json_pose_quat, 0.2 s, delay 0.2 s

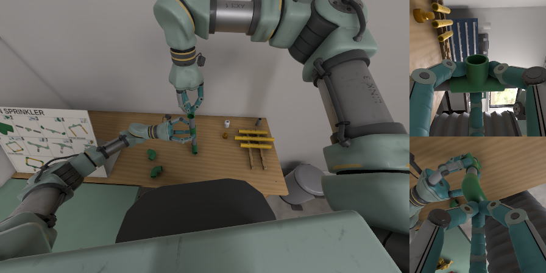R 456 -1 293, -1 0 -100, -89 -45 1, 0, tips 0 -6 147, 7 4 148, -6 4 148. L 488 0 140, -7 -100 2, 48 -1 88, 30, tips 0 20 145, 17 -12 145, -22 -16 146. Base. Head -7 53. Camera 101 -8 600, 60 -7 -80, -12 -99 0
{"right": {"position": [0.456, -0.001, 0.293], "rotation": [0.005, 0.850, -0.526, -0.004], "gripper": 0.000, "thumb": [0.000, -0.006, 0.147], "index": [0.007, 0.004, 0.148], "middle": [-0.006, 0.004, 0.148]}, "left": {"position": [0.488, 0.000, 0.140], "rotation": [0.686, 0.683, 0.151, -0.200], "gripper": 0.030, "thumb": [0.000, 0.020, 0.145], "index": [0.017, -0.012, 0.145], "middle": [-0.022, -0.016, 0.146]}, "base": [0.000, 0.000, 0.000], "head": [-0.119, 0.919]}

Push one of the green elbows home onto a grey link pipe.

{"right": {"position": [0.456, 0.000, 0.256], "rotation": [0.004, 0.850, -0.526, -0.004], "thumb": [0.000, 0.008, 0.140], "index": [-0.010, -0.006, 0.137], "middle": [0.012, -0.007, 0.136]}, "left": {"position": [0.487, 0.000, 0.133], "gripper": 0.015, "thumb": [0.001, -0.003, 0.132], "index": [-0.023, 0.006, 0.113], "middle": [0.023, 0.006, 0.107]}, "head": [-0.121, 0.919]}
